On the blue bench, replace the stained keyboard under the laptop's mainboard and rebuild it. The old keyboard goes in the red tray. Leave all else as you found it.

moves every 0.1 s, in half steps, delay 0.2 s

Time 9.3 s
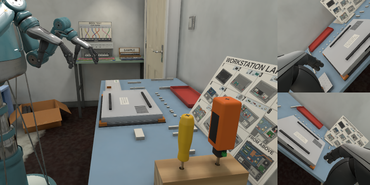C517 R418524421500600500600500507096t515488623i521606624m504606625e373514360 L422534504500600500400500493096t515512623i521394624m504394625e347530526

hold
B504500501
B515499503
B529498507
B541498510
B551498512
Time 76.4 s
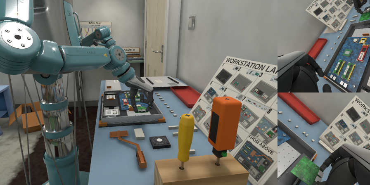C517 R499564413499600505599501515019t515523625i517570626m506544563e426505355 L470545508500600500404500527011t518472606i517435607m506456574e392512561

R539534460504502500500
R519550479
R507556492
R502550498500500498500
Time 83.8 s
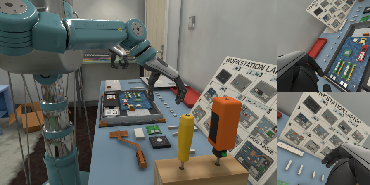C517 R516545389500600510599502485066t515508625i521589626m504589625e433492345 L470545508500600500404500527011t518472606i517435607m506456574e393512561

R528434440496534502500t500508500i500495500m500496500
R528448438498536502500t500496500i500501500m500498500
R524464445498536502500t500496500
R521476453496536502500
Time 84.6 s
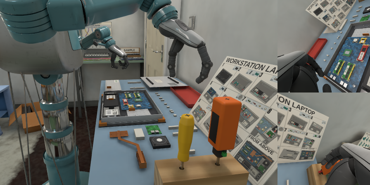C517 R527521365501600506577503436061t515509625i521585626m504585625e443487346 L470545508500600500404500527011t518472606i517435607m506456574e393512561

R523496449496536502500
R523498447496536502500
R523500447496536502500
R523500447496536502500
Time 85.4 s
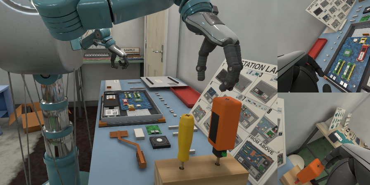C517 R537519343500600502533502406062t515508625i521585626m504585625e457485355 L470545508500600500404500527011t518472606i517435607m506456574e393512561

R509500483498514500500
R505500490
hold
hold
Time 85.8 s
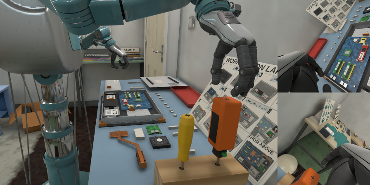C517 R540519336500600501518501402062t515508625i521585626m504585625e463482359 L470545508500600500404500527011t518472606i517435607m506456574e393512561

hold
R504516502498500500500
R508532505
R508546505498498498500
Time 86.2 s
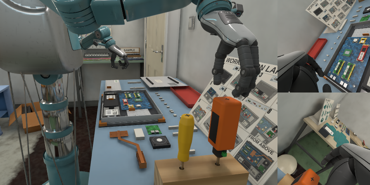C517 R540519336500600500516500401062t515508625i521585626m504585625e463482359 L470545508500600500404500527011t518472606i517435607m506456574e393512561

R504550502
R500552500
R500550500500500500500e500508506
R500552500
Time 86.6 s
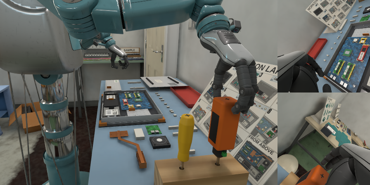C517 R541529336501600499517499401062t515508625i521585626m504585625e463485361 L470545508500600500404500527011t518472606i517435607m506456574e393512561

R500550498
R500548500
R500540500
R500522500
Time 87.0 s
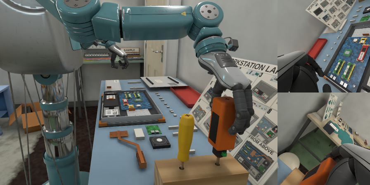C517 R541540336500600499517499401062t515508625i521585626m504585625e463487363 L470545508500600500404500527011t518472606i517435607m506456574e393512561

hold
R500500500
Rt500502500i500498500m500497500
Rt500504500i500496500m500495500
Ri500496500m500495500
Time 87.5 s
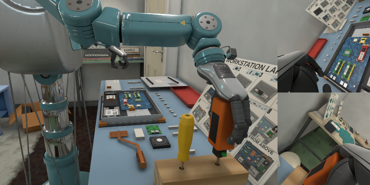C517 R541544336501600499517499401062t515508625i521585626m504585625e463488365 L470545508500600500404500527011t518472606i517435607m506456574e393512561

Rt500504500i500495500m500495500
Rt500504500i500495500m500495500
Ri500495500m500495500
Rt500504500i500495500m500495500
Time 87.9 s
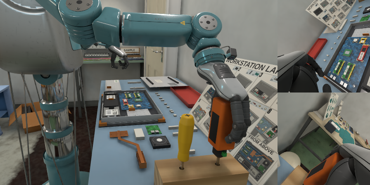C517 R541544336501600499517499401052t515513625i521580626m504579625e463488365 L470545508500600500404500527011t518472606i517435607m506456574e393512561

Rt500504500i500495500m500495500
Rt500504500i500494500m500495500
Rt500505500i500494500m500495500
Rt500501500i500498500m500499500
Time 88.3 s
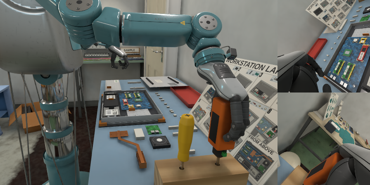C517 R541544336501600499517499401043t515516625i521574626m504574625e463488365 L470545508500600500404500527011t518472606i517435607m506456574e393512561

Rt501511498i500493498m500496499
Rt502522495i500486496m500493497
Rt502529491i499481494m500490496
Rt502528492
Rt502529492i499480495m500489497
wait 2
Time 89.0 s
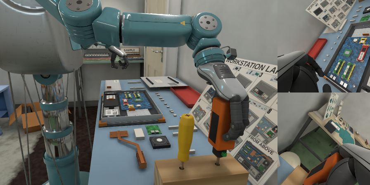C517 R541544336501600499517499401036t515520624i520571625m504572625e463488365 L470545508500600500404500527011t518472606i517435607m506456574e393512561

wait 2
R500480500
R500460500
R500442500
R500436500
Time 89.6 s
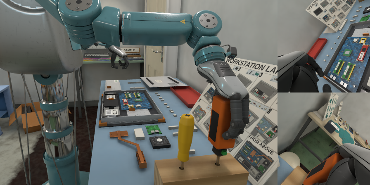C517 R541543336501600499517499401036t515520624i520571626m504571625e463488365 L470545508500600500404500527011t518472606i517435607m506456574e393512561

R500430500
R500434502
R500446500
R500458500
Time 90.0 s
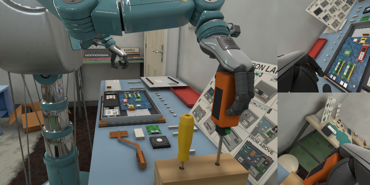C517 R541529336501600499517499401036t515520624i520571626m504571625e463485361 L470545508500600500404500527011t518472606i517435607m506456574e393512561

R500472500
R500484500
hold
hold
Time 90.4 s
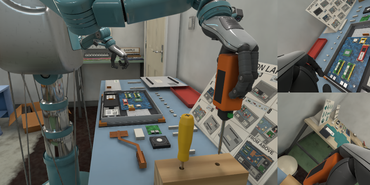C517 R541521336501600499517499401036t515520624i520571626m504571625e463482360 L470545508500600500404500527011t518472606i517435607m506456574e393512561

hold
R495498516500496500500 L500480500
R490498533500490500500 L500460500t500503500i500497500
R482500559500480500500e475518486 L506448494496500500500t499509501i499491500
R475502581500472500500e469522484 L513450491492498501500t498513503i498486502
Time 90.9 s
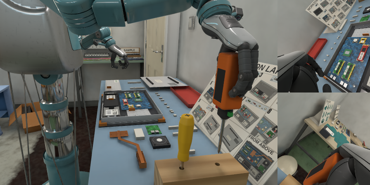C517 R541521337501600499518499402036t515520624i520571626m504571625e463483360 L470543508500600500404500527011t518472606i517435607m506456574e393512561

R470504594500468502500e469524488 L517464489484494501500t497516509i498484510
R467502600500466502500 L519482489474492502500t498515514i498483517
R467502602502464502500 L521492487470490502500t500518514i500486514
R467502602502464500500 L523496485468490502500t502514509i501490507
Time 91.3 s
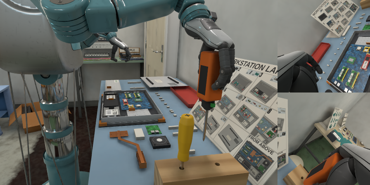C517 R536522352501600499535499406036t515520624i520571626m504571625e457487357 L472534506500600494403501525031t516484610i516421611m506456574e398512560

R469502600502466500500 L525500484468490500500t502509504i501493502
R469502602500466502500 L525502484468490500500t500504501
R469502604500466502500e501514516 L525502482468490502500t499501500
R467502602502466502500 L527502482468490502500
